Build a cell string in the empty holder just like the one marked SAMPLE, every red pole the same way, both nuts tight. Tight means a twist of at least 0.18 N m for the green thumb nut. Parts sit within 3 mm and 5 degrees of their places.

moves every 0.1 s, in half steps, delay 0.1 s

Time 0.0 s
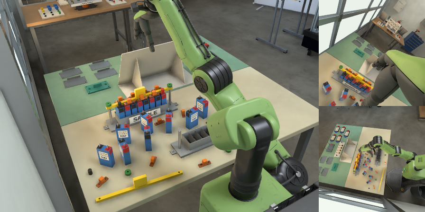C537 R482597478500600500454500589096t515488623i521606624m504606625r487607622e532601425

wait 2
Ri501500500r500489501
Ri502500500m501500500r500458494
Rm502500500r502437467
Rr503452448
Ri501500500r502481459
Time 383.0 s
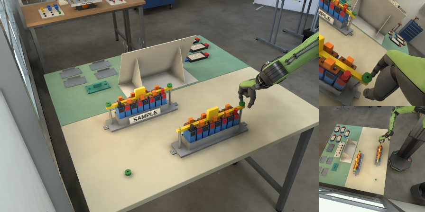C537 R585679499500600500456500590018t516524625i515571626m507544574r490540566e659600499

R446500481500502500500
R470498457496500498500
R506498455494500497500t506506500
R543500484t501502500
R554500517500500500500
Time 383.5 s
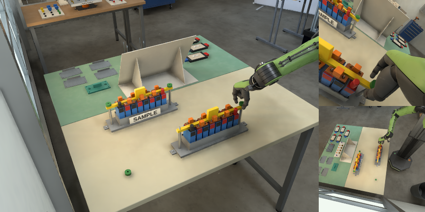C537 R579679494501600499456502590018t515523625i515569626m507544574r490540566e657606495

R532502543504500502500i499496499
R494500543506500503500i500493499
R459500516i500498500
R446500481500502500500i500499500
R470498457496500498500i500501500
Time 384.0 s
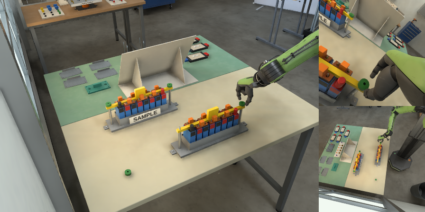C537 R582679501500600502456498590019t512522625i515569626m507544574r490540566e657601499

R506498455494500497500t506506499
R543500484t502502499
R551500513500500500500
R524502524502500500500t499499500i499496499
R485500515502500502500i499492499
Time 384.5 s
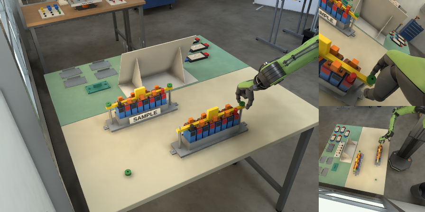C537 R583679496501600499456502590021t516524624i515576626m507544574r490540566e659602497

R476500504
Ri500499500
hold
Ri500501500
R502498502
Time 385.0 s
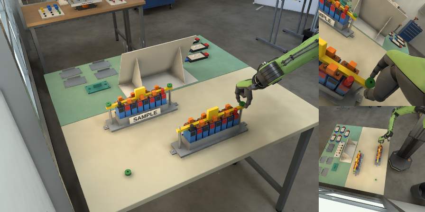C537 R581679497501600500456500590018t515523624i515569625m507544574r490540566e658603497

hold
R498498500
R498500502
R500500502500500500500
hold
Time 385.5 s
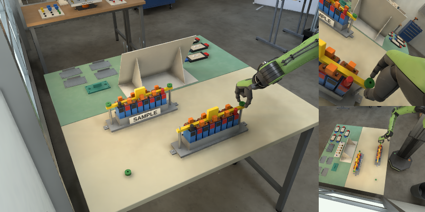C537 R581679498500600500456500590018t515524624i515570625m507544574r490540566e658603497

hold
R498500496
R490500481498500498500
R489500467496500498500
R515498485
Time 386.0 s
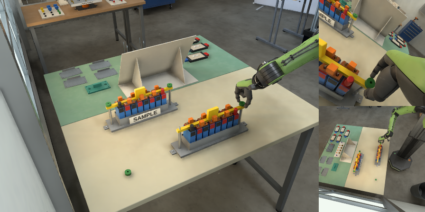C537 R580679496501600500456501590018t515524624i515570625m507544574r490540566e658604496

R541498514
R532502541504500502500i500495499
R498500546506500503500i500492499
R464500519i500497500
R446500485500500500500i500500501
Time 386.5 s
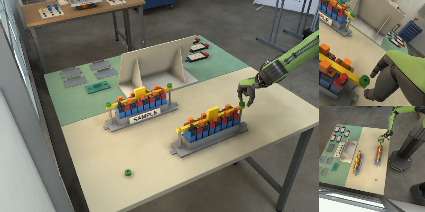C537 R584679501499600501456499590018t515524624i515570625m507544574r490540566e659599500

R468498459496500498500t503502500i500501500
R502498454494500497500t507506500
R538500480t503503500
R556500515500500500500t501501500
R536502541504502502500t499500500
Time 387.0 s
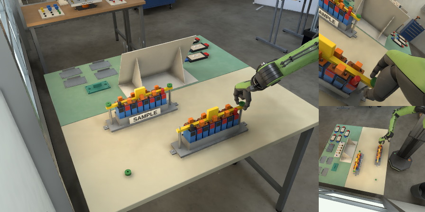C537 R580679494501600498456502590019t516524624i516572626m507544574r490540566e658605495

R498500544506500503500i499493499
R460500520i500498500
R444500485500500500500
R468498459496502498500
R504498453494500497500t507506500
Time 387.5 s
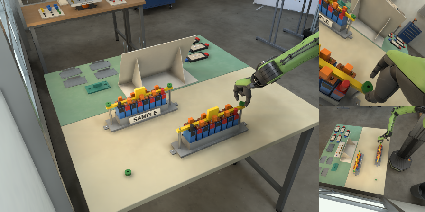C537 R579679500500600501456499590023t509518624i515570625m507544574r490540566e656604497

R540500480496500498500
R554500515t501501500
R534502541504502502500t499500500
R498500544506500503500i499493499
R462500520i500498500
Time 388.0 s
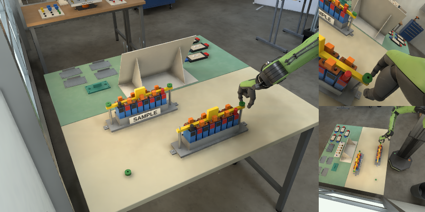C537 R584679498500600499456501590018t516524624i515571626m507544574r490540566e660600499

R444500485
R468500459496500498500
R502498454494500497500t508506500
R538500480t503503500
R554500515t501501500
